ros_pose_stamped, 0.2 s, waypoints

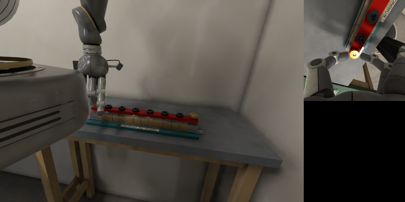R 368 147 76, 0 0 -100, -78 -63 0, 31, tips 0 -28 158, 30 124 157, 0 26 160, -30 122 159. Base. Camera 15 -262 268, 85 41 -33, 45 -89 5
pose: {position: {x: 0.3681, y: 0.1469, z: 0.0757}, orientation: {x: -0.903, y: 0.429, z: 0.001, w: 0.001}}
gripper: {position: 0.0312}
thumb: {thumb_x: 0.0000, thumb_y: -0.0282, thumb_z: 0.1582}
index: {index_x: 0.0303, index_y: 0.1244, index_z: 0.1571}
middle: {middle_x: 0.0000, middle_y: 0.0263, middle_z: 0.1603}
ring: {ring_x: -0.0303, ring_y: 0.1225, ring_z: 0.1590}
base: {forward: 0.0000, left: 0.0000, turn_left: 0.000}

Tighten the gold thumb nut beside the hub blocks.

pose: {position: {x: 0.3681, y: 0.1469, z: 0.0756}, orientation: {x: -0.899, y: 0.437, z: 0.001, w: 0.001}}
gripper: {position: 0.0286}
thumb: {thumb_x: 0.0000, thumb_y: -0.0261, thumb_z: 0.1582}
index: {index_x: 0.0303, index_y: 0.1241, index_z: 0.1575}
middle: {middle_x: 0.0000, middle_y: 0.0238, middle_z: 0.1603}
ring: {ring_x: -0.0303, ring_y: 0.1257, ring_z: 0.1559}
